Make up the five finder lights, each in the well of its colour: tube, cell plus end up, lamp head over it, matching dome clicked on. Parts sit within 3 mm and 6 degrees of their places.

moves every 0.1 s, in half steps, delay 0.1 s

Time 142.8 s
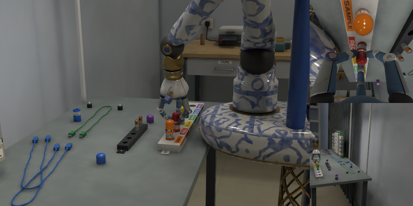C516 R511604569506598520429490570024t500481644i515513643m480509647e556487523

Rt500498500i502501500m499501499
R500502500t500490502i509503502m492505500
Rt500487503i513503503m493505501
Rt500491502
R500494500i505501501m498503500
R500472500
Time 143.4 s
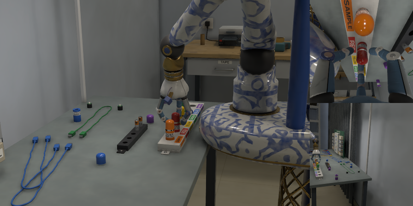C516 R511605569506598521429490570045t500469646i526516646m473514646e555487523

R497446501e543490500
R491424505499488502500e556482512
R481414510497476501500
R458424524496468500500
R434444540496464498500
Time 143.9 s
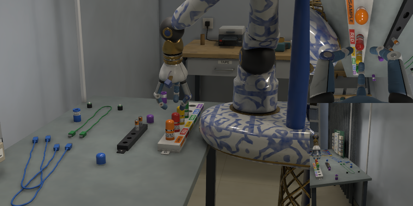C516 R509590570503598520424490564047t500469646i527516646m473516646e566483526

R418470548496464498500
R412488551496462498500
R410496552496462498500e417502546
R409500554496462498500e415514534
R410502552496462498500e414520532
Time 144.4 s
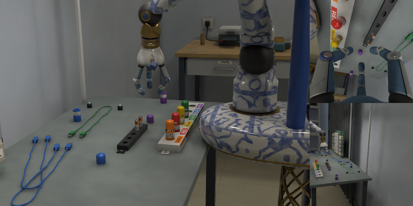C516 R488582582499599515407493535047t500469646i527516646m473516646e551479541

R408502551496462500500e415526532
R408504551494462500500e417532535
R408504551494460498500e417536540
R408504551494462498500e422540544
R408502551496462498500e425546547
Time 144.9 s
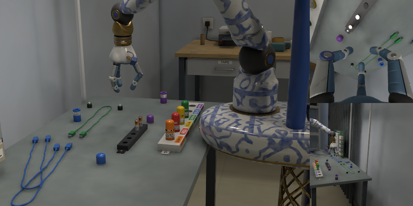C516 R461582596496599509400496498047t500469646i527516646m473516646e524489552

R409502549496462498500e427552552
R409504549494460498500e428558559
R409508549494462498500e430566565
R409512549496462498500e432578572
R412528546496462498500e436590578
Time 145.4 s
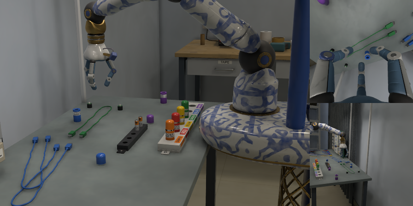C516 R439582608497600504405498468047t500469646i527516646m473516646e508501564

R421550541496462498500e442602580
R440574532497462497500e455602568
R460588518497462497500e468592552
R479582509496470498500e479568530
R490566503498478499500
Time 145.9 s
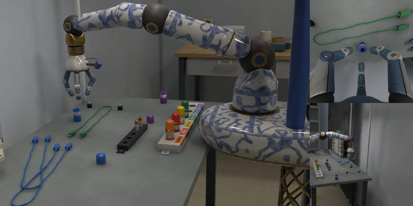C516 R421595618499600501422500438047t500469646i527516646m473516646e495527583

R496538498
R499514497500496500500
hold
R500500500
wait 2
R491512501t500505500i496497500m504498500
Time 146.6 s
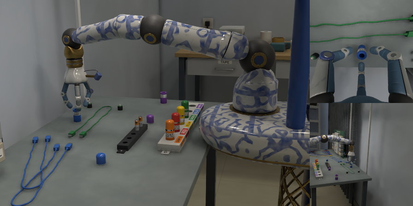C516 R420605618500600500428500430047t500469646i527516646m473516646e493533585

R485524500t500510500i491494500m509495500
R488528502t500511500i491494500m509494500
R497522501t500501500i499499500m501499500
Rt500505498i493496497m506496497
R500504500t500503500i497498500m503498500
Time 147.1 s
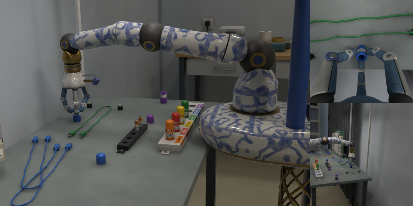C516 R418609618500600500428500430029t500478646i520511646m480511646e492539587

Rt500503499i496498499m504498499
R500500500t500506498i492495497m509495497
Rt500511495i485492492m514492492
R502496501
R506476500i487493493
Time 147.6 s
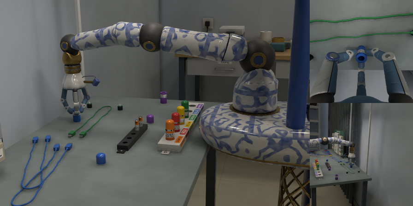C516 R418610618500600500428500430023t500481645i517509645m483510645e492540587

R517452500
R546442504m512493494
R578448506
R600462504
R608476505e550398458
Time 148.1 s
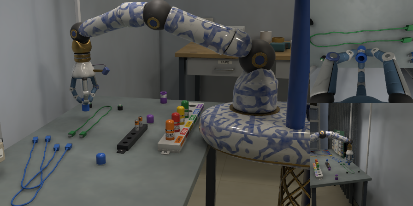C516 R430599619499600500428499430022t500481645i517509645m483510645e497521581

R611488504e550416467
R611494504e551428475
R611498504
R610498506
R610498506
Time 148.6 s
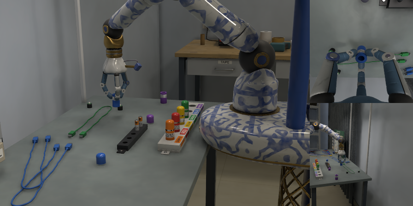C516 R459597620499600500429499430022t500481645i517509645m483510645e511498573

R610498506
R608498505e555456499
R610498506e555460499
R610498506
R610498506
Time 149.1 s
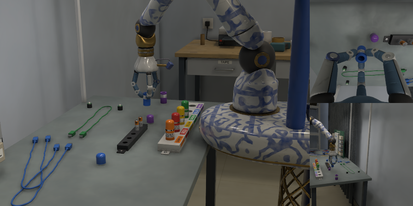C516 R488597621499600500429499430022t500481645i517509645m483510645e526485573

R610500506
R610500506
R608502505
R604506506
R580512505
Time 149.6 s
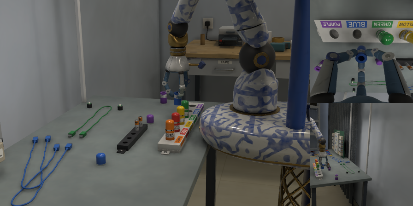C516 R516598622499600500429499430022t500481645i517509645m483510645e544476576

R554518505
R526514504
hold
hold
hold
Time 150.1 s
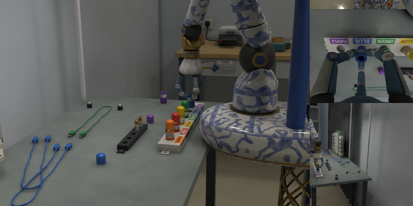C516 R526601623499600500429500430022t500481645i517509645m483510645e549474578

hold
R493504501501502498500e478506495
R487510501500502496500e465510495
R487516499
R496516500
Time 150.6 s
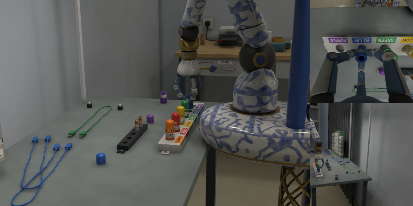C516 R524602623502600500428501430022t500481645i517509645m483510645e545475578

R502516501
R502520501
R500526500
R500528500
R500520500
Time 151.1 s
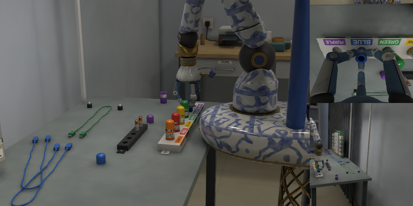C516 R524608623502600500428501430022t500481645i517509645m483510645e540478580

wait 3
Rt500505498i493497497m507496497
R500500500t500500501i499500500m501500500
Rt500499500i501500500m499500500
Rt500498500i501501500m499501500
Rt500498499i502501500m498501500
Rt500497500i502501500m498501500
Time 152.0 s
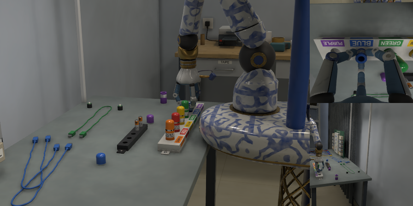C516 R524609623502600500428501430027t500479646i518510645m481511645e538479581

Rt500497500i503502500m497502500
R500496500t500496500i504502500
R500480500t500496501i504502501m497502501
R498462499i503502501
R493442495t500498501m498501501
R484430487
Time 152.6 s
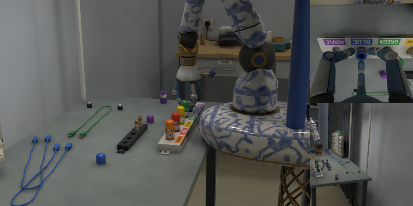C516 R524605623501600500428501430037t500473646i523513646m477513646e542477579

R464434466500500500500t500499500i501501500m499501500
R443446449
R429464436500500500500
R424482432499500502500
R423494430
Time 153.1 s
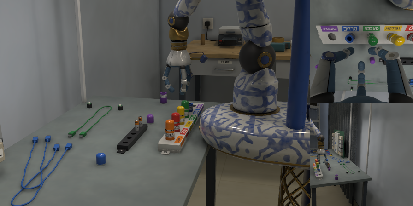C516 R513590613502600501428502430040t500472647i524514646m476514646e555472573

R423500430
R423502430e460512464
R422502427e458514461
R424506428e456518460
R424514432498500504500e453522461
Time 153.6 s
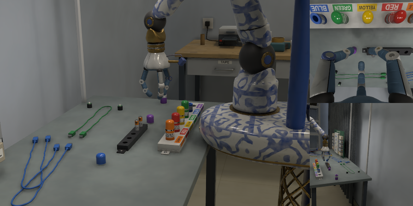C516 R493590594502600501428502430040t500472647i524514646m476514646e547475565

R431530437
R438544445
R460552464
R482550486
R496532498
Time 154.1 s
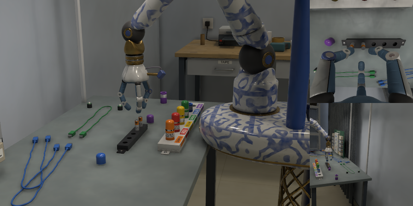C516 R477598579501600501428501431040t500472647i524514646m476514646e533482555

hold
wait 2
R500500500
hold
hold
R503514497t500505500i496498500m504498500
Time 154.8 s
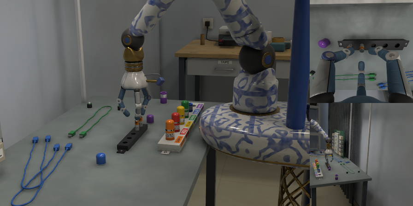C516 R477602579500600500428500431040t500472647i524514646m476514646e530484555

R507526494t500511500i491495500m509495500
R506526496t500512500i491494500m510494500
R503516499t500511500i490494500m510494500
R500508500t500502499i497498499m503498499
Rt500506497i492495496m508495496
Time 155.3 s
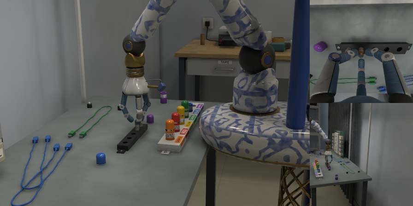C516 R477607578500600500428500431018t500484647i516509646m485509647e528485555

Rt500502500i497498500m503498500
Rt500503499i497499499m503498499
Rt500507497i492496496m508495496
Rt500511494i486492491m514492491
hold
